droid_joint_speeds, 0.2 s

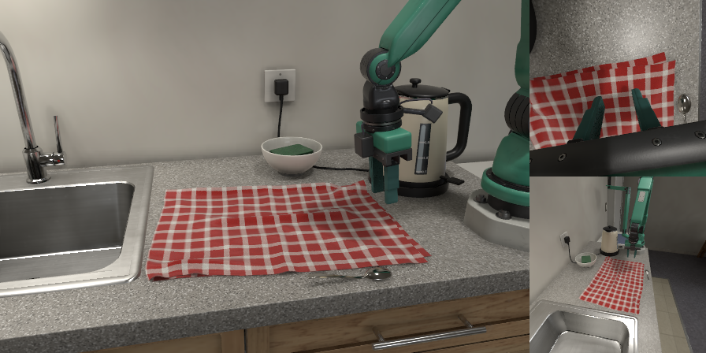R joints -37 5 138 44 -11, 205 152 83, -11 -8 -99, -73 68 2, 40. Camera -6 842 400, 52 -76 -38, -83 -56 -1

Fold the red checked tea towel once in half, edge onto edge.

[0.76, 0.05, -0.11, -0.12, -0.13, 0.64]
